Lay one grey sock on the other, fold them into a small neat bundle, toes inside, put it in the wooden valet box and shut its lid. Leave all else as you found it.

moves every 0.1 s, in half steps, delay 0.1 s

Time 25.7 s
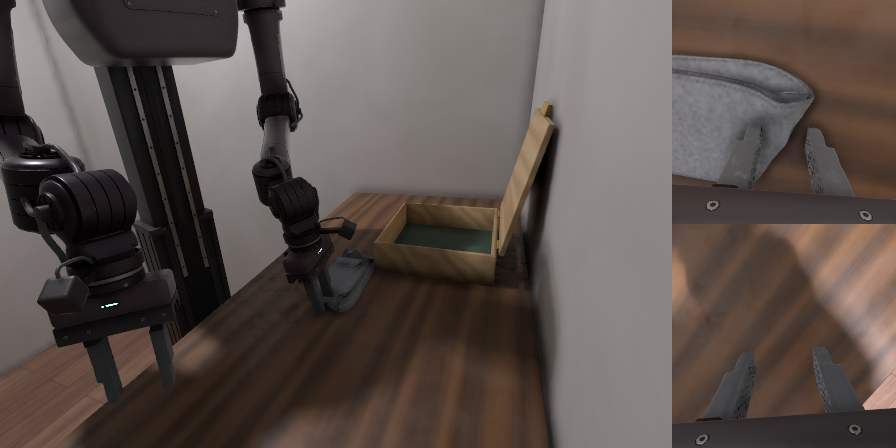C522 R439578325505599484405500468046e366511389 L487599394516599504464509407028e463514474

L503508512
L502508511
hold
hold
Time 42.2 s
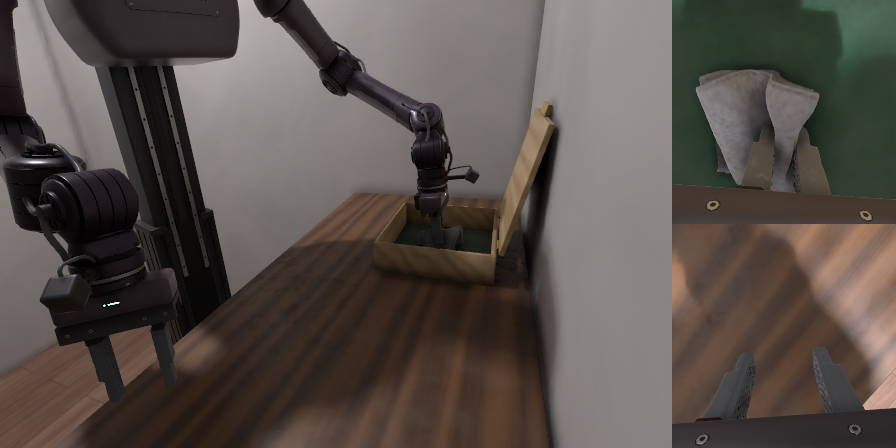C522 R439578325505599484405500469046e366511389 L556594443513599495459501409013e502494501

hold
hold
hold
L498502504
hold
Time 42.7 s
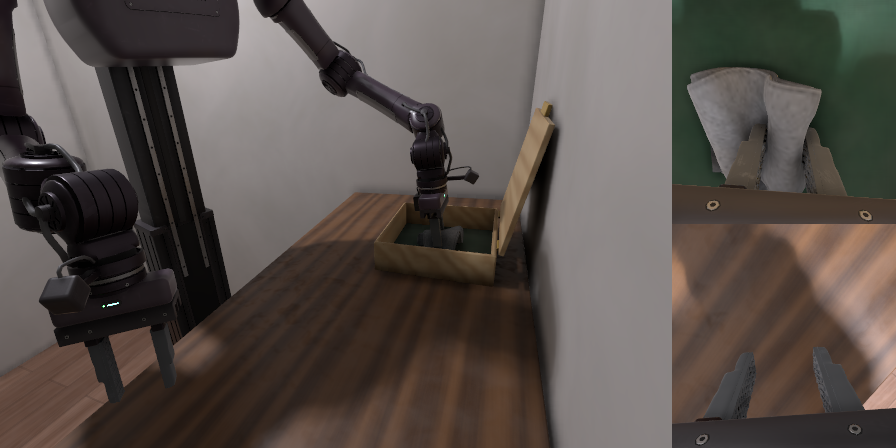C522 R439578325505599484405500469046e366511389 L556594442513599494459500409028e502494501

hold
L497502502500500500520
L494498494
L490496487500498500530
L486494478
L485492472498500501515
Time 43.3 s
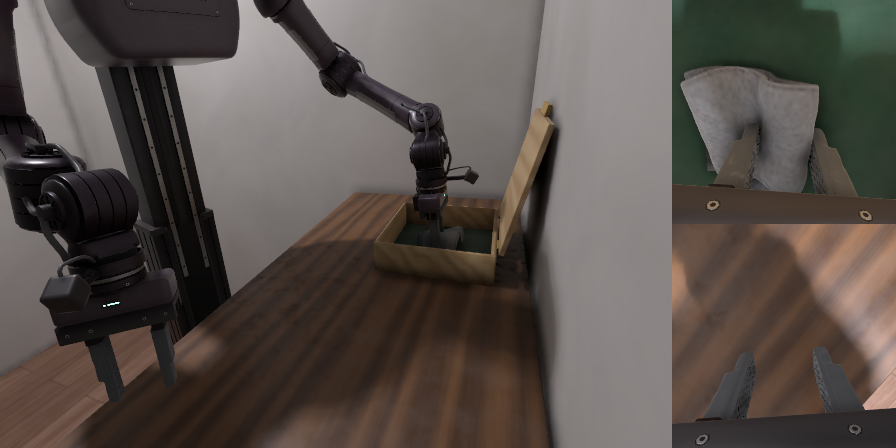C522 R439578325505599484405500469046e366511389 L555594441513599495459500409045e502495500

L483492468
L482490466
L483484468
L485472472500500500511
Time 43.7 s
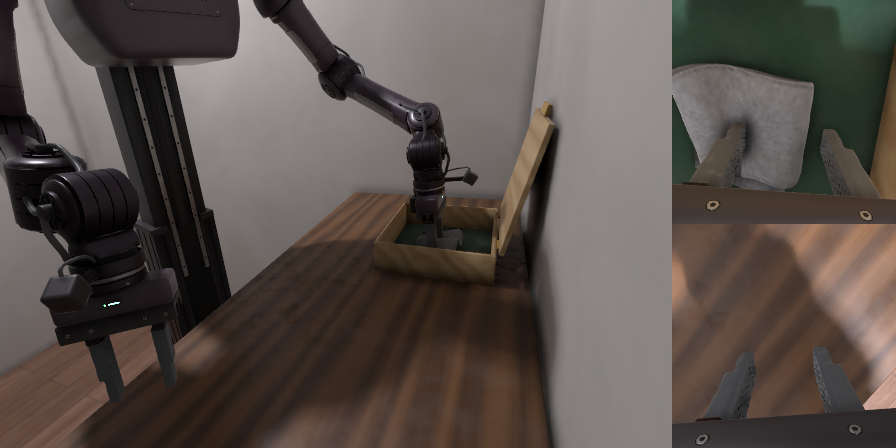C522 R439578325505599484405500469046e366511389 L552592434512599494459500409060e502496497

L491448485499500498500
L496426498499500494509
L497418518498500492500
L493420539497500495509e503466552
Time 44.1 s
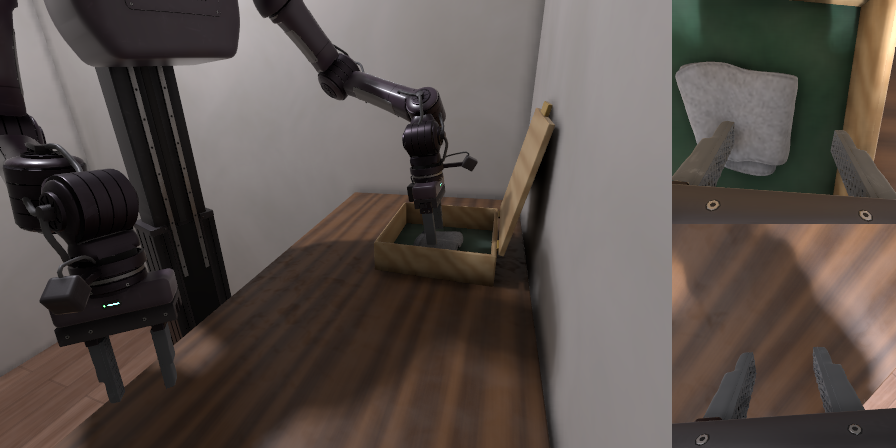C522 R439578325505599484405500469046e366511390 L550582430515599493459500409080e501496499

L491434562497500495500
L490452576497500495509
L489468570497500495500
L492478552499500494500
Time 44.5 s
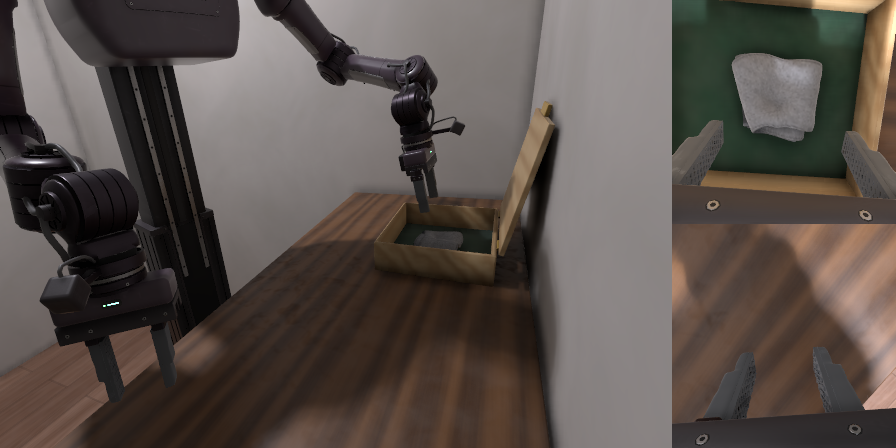C522 R439578325505599484405500469046e366511389 L549567442519598491459500409098e500486515

L495488526
hold
hold
hold
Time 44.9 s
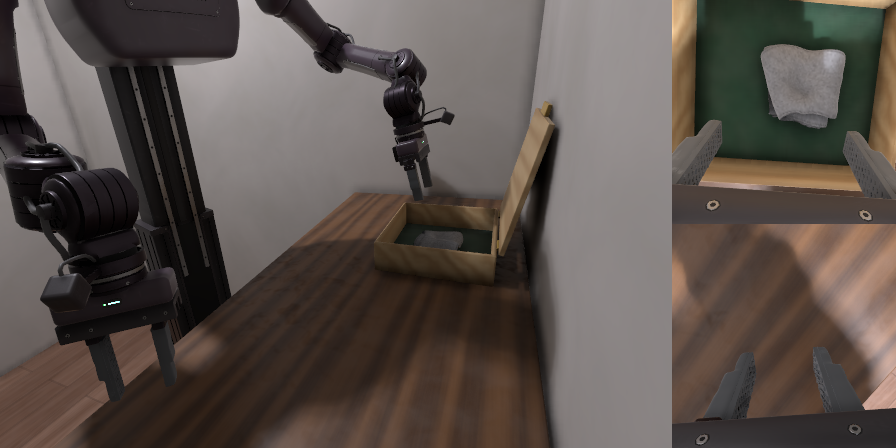C522 R439578325505599484405500469046e367511389 L548564449522597490459500409098e499479522

L501458502495500489500
L504414500489500478500
L510390494487500475500
L522384487488500472500
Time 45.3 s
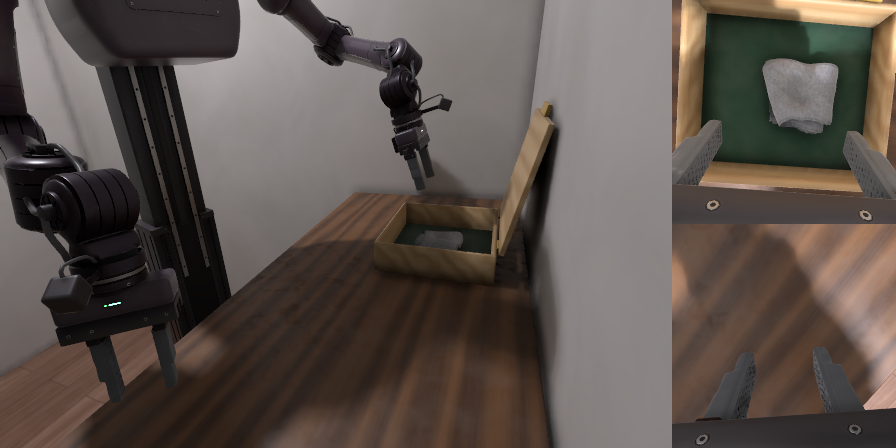C522 R439578325505599484405500468046e366511389 L549555449530595487459500409098e498472527

L548392475487500471500
L573402465486500469500
L588414460485500467500
L595422456485500467500e523490488
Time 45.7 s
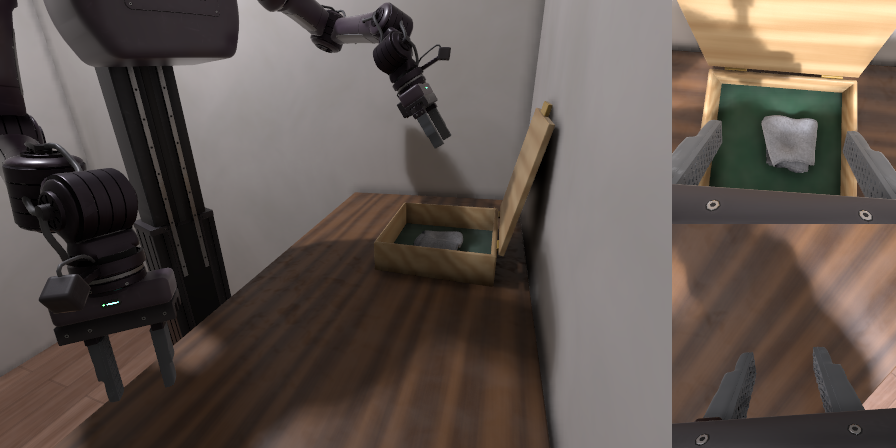C522 R439578325505599484405500469046e367511389 L559532444549584477459500409098e497465531

L596426458487500468500e536480485
L593430457487500471500e538482482
L577442465488500472500e527488483
L557456475490500476500e517494490
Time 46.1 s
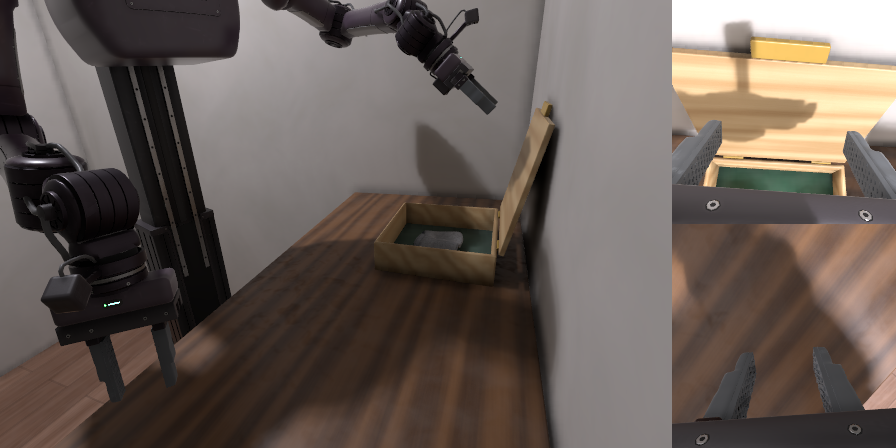C522 R439578325505599484405500469046e366511389 L581516434567567469459500409098e504463527

L529474487493500485500
hold
hold
hold
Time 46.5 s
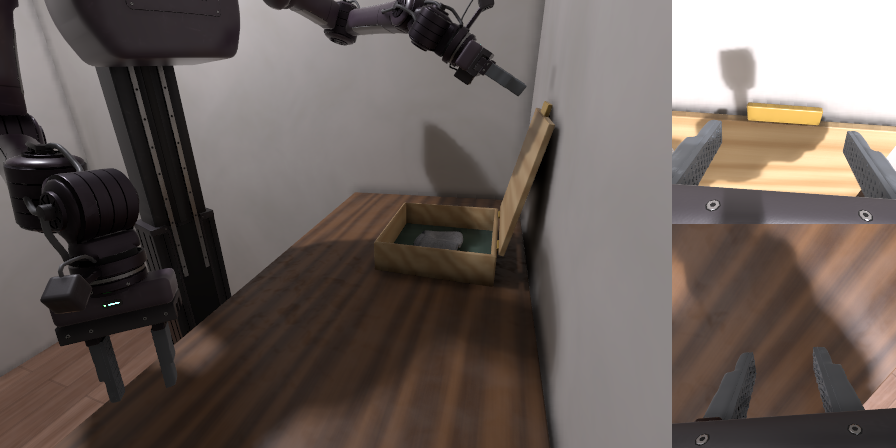C522 R439578325505599484405500469046e366511389 L590510431574558466459500409098e506462526

hold
hold
L497500499
hold
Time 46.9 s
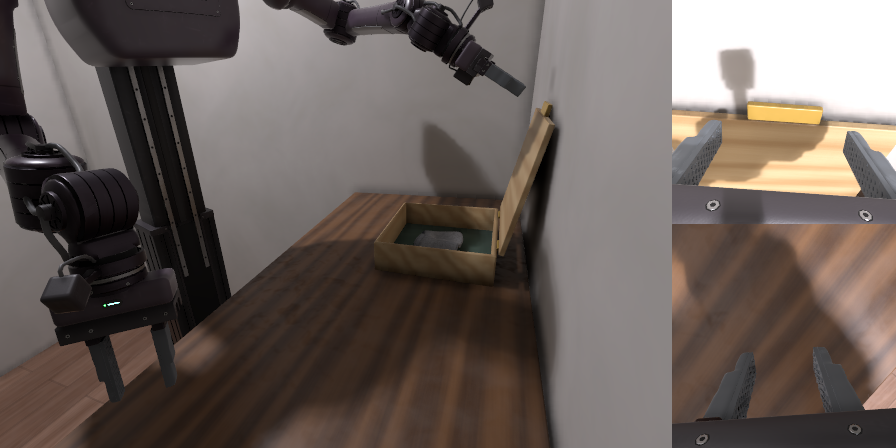C522 R439578325505599484405500469046e366511389 L590510431574558466459500409098e506462526

hold
hold
L515512493
L535526484
L543530478
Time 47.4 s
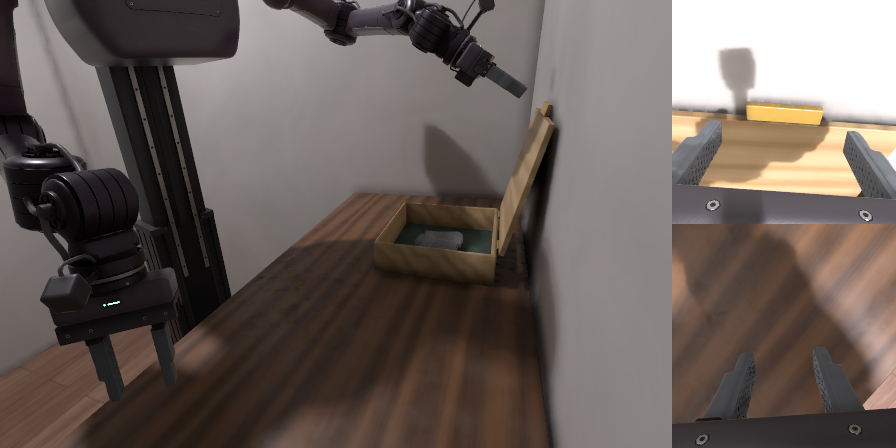C522 R439578325505599484405500469046e366511389 L591511430574558466459500409098e507463525

L538530482499500498497
L527520486
L514510492
L504504495500500500472
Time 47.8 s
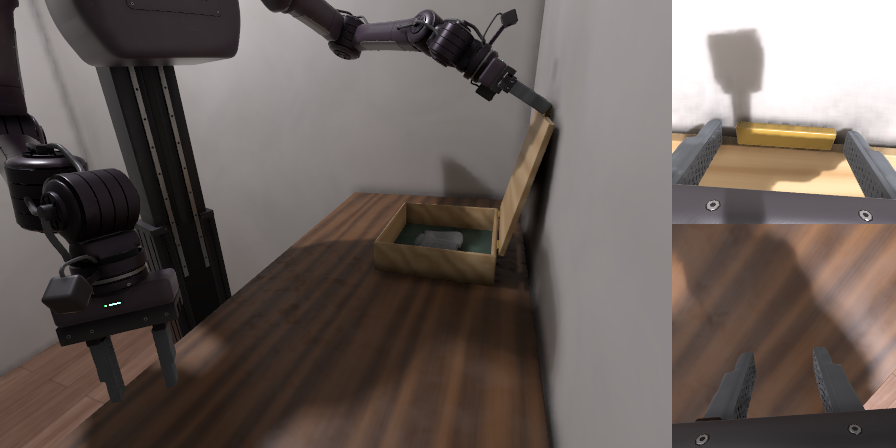C522 R440578325505599484405500469046e366511389 L600518426575557466459500409098e509472518

L504506495
hold
hold
hold
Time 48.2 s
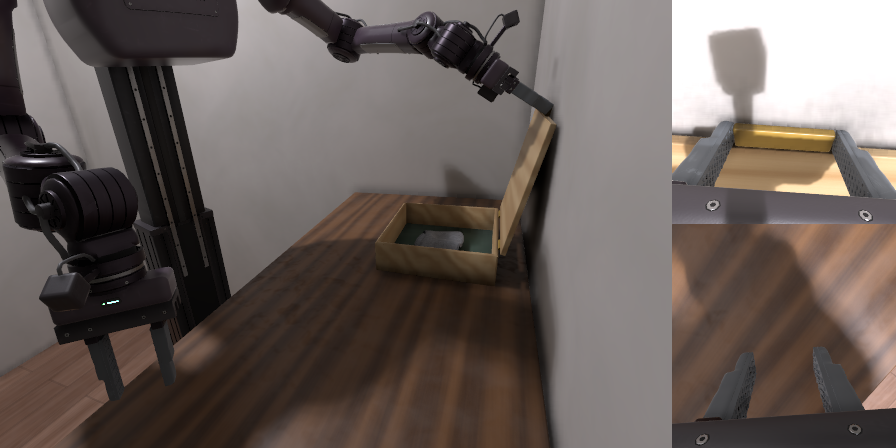C522 R439578325506599484405500468046e367511389 L601518426575557467460500408080e509474517

hold
hold
L483502503500502500500
L463498513499502498500
L443496521499502498500
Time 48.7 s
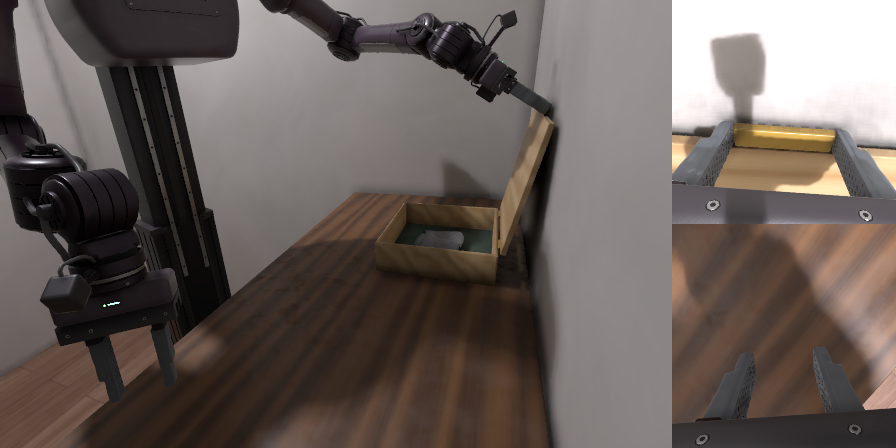C522 R439578325505599484405500469046e367511389 L599518427576556467460500408080e509472518

L431498528499502498500e495424543
L429500529e505408532
L435508523500502500500e497438523
L443512518e475488525
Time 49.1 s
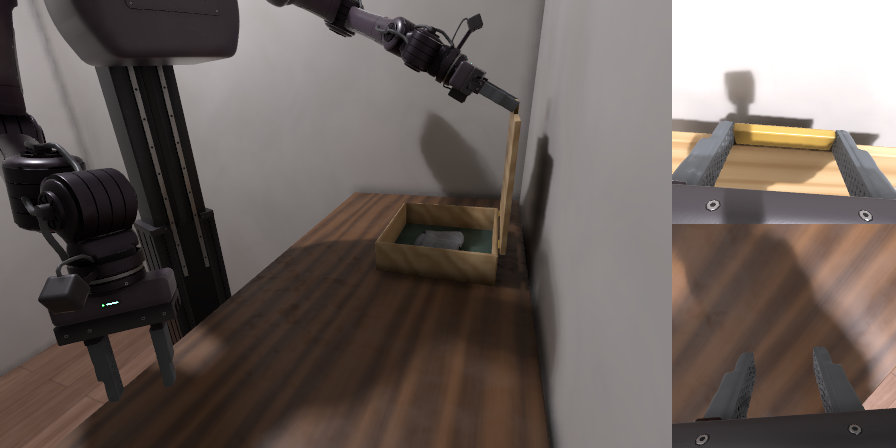C522 R439578325505599484405500469046e366511390 L586517432578553466460500408080e508457527

L444514520501504502500e452524529
L441518522499504503500e445528529
L426528529500502500500e433528532
L409540539500502500500e403544533
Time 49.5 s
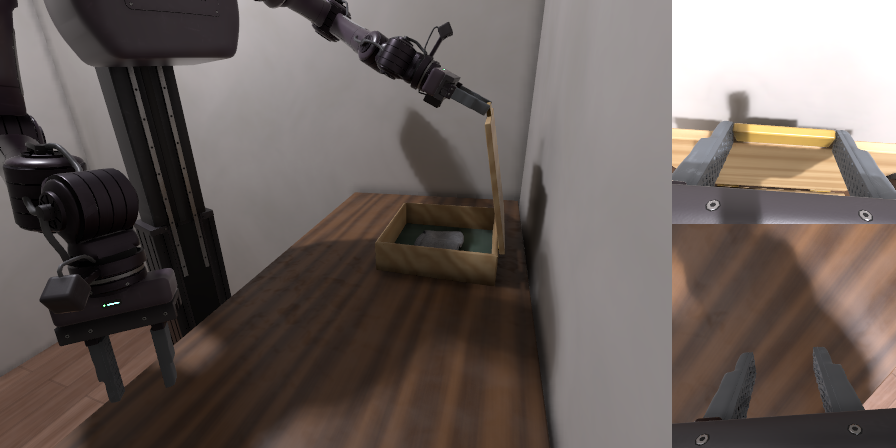C522 R439578325505599484405500469046e367511389 L575518437579550465460500408080e499458533

L401554541498502501500e395546527
L406562541500500500500
L416570539
L425578534499500503500
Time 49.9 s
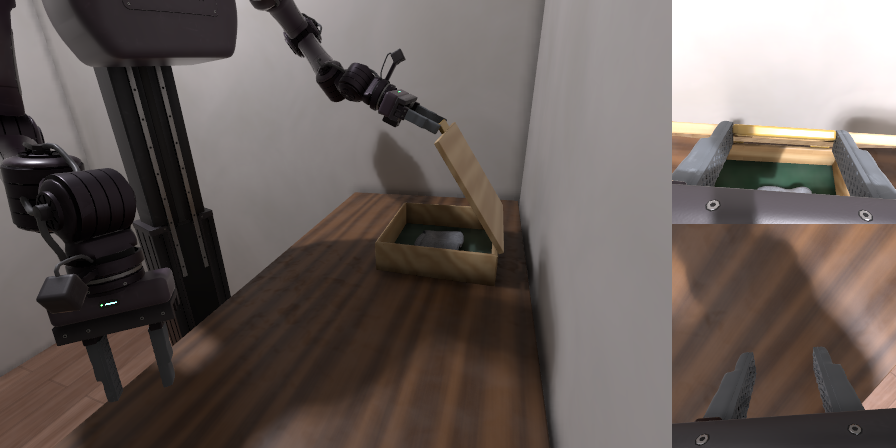C522 R439578325506599484405500469046e367511389 L553528446581546464459501409080e478466539

L431588533500500504500e469514500
L437594531503500510500e481516495
L448598527502500511500e473526491
L455602523502500511500e470534485
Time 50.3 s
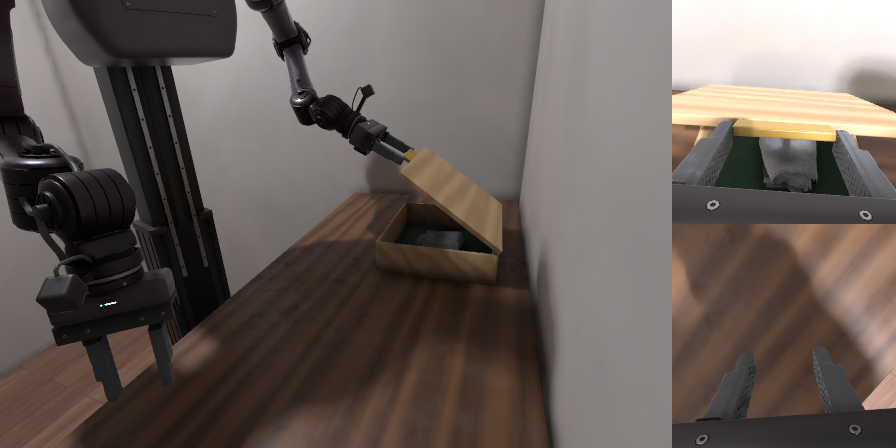C522 R439578325506599484405500469046e367511389 L537545453580549465459501409080e468469539

L464602517503500512500e477538481
L469598514504500514500e484534482
L476588510505500516500
L484580508507502515500
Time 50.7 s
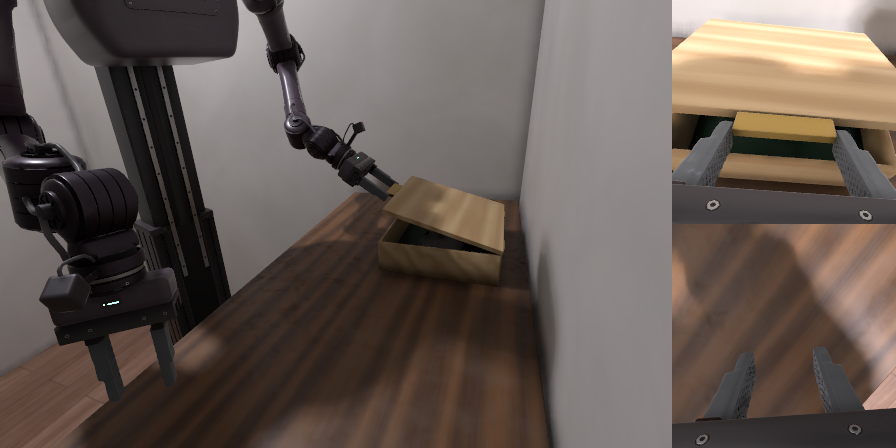C522 R439578325505599484405500469046e367511389 L529567457575556467460500409080e462477535

L489566505505502511500
L494554501503502510500
L497536502502500508500
L498522501501500506524
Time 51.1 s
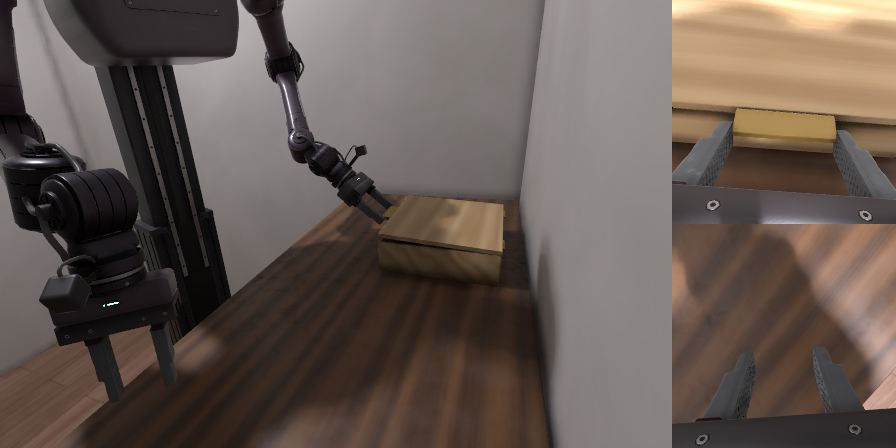C522 R439578325505599484405500469046e367511389 L527581458571563469459500409080e461484531

L498510501501500506500
L500500500501500506500
hold
hold
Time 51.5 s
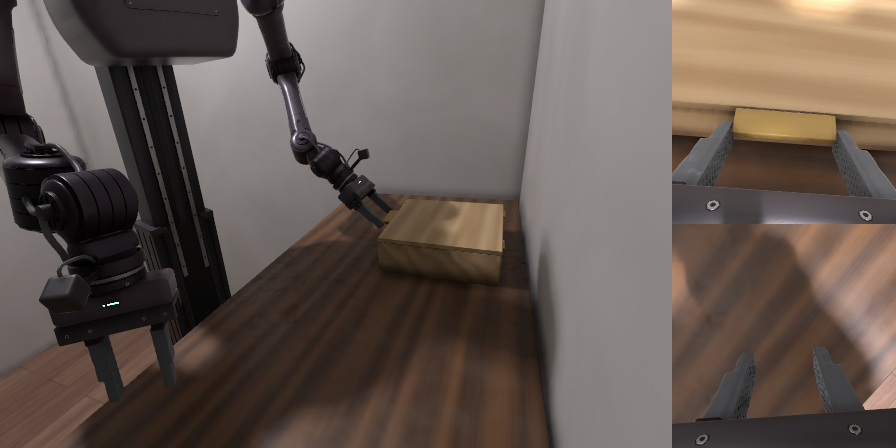C522 R439578325505599484405500469046e367511389 L527583458569566470460500409083e462485530

hold
L496498500
hold
hold
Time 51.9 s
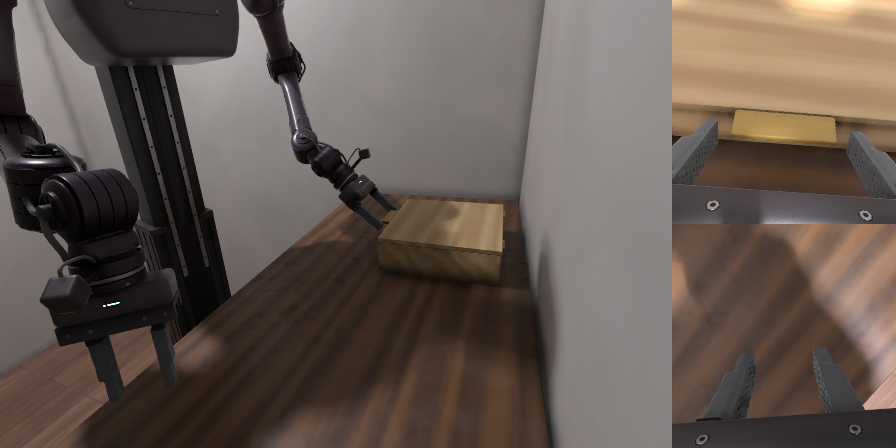C522 R439578325505599484405500469046e367511389 L527583458568566469460500409104e462484530

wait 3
L499498503
L501498502
hold
hold
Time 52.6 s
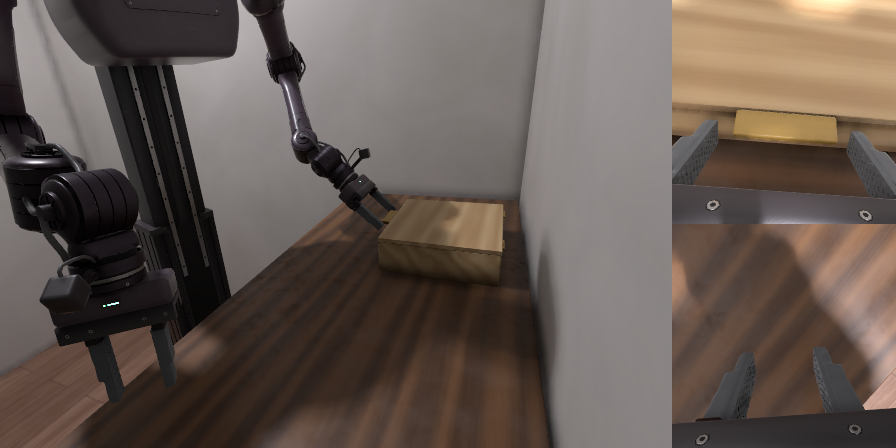C522 R439578325505599484405500469046e367511389 L527583458568566469459500409104e462484530

hold
L484484508501500502500
L469466514502500503500
L456454520503500505500
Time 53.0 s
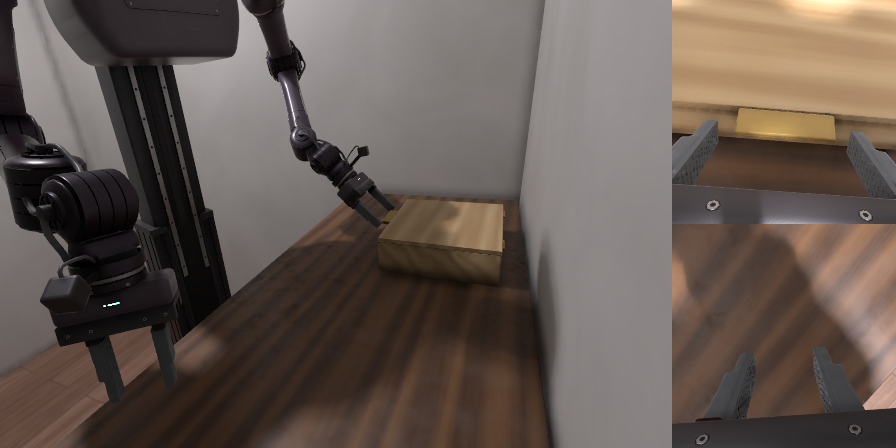C522 R439578325505599484405500469046e367511389 L525581459568567470460500409104e462483531

L448446522503500505500e504444533
L456452520502500503500
L467466515502500503500
L483480506
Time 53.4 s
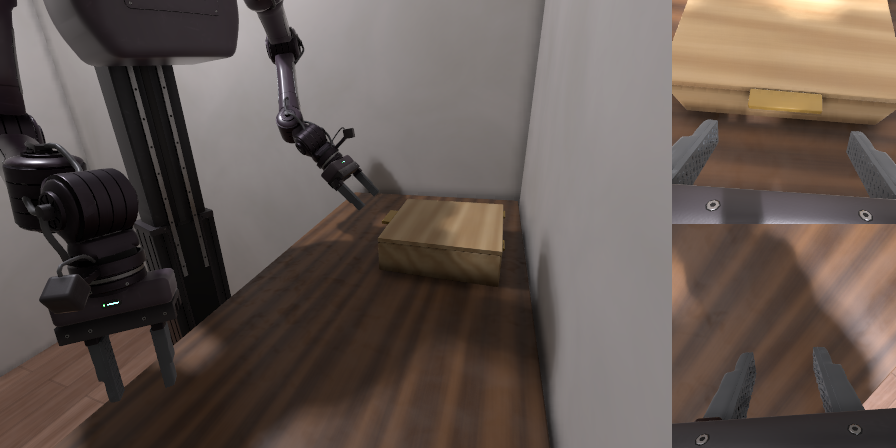C522 R439578325505599484405500469046e367511389 L516570464565570471459500409104e462471538

L494494501
hold
hold
hold
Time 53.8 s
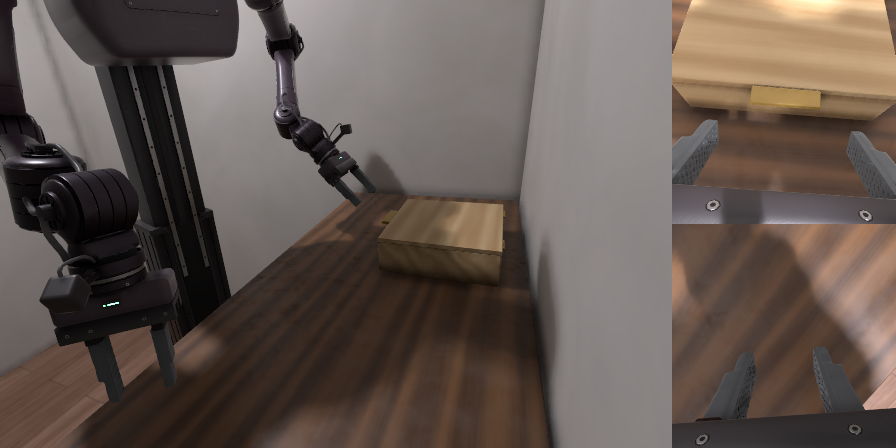C522 R439578325505599484405500469046e367511389 L515569464564571471459500409104e462469539

hold
hold
hold
hold
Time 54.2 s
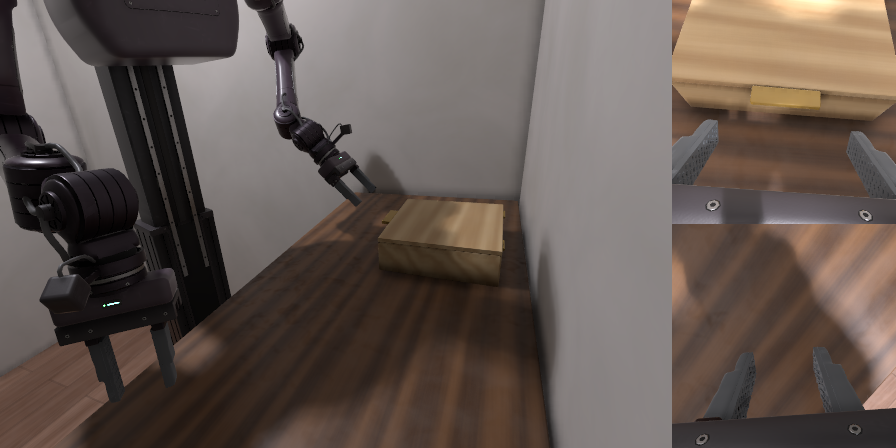C522 R439578325505599484405500469046e367511389 L514569464565571471459500409104e462469539

hold
hold
hold
hold
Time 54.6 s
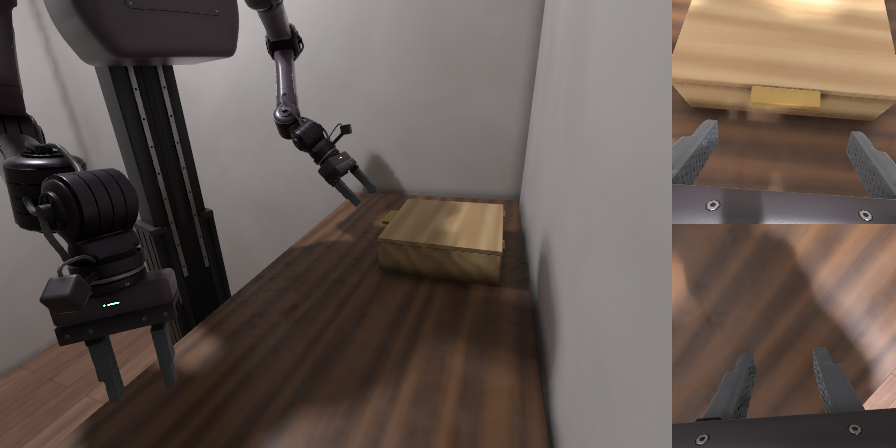C522 R439578325505599484405500469046e367511389 L515569464565571471459500409104e462469539

done
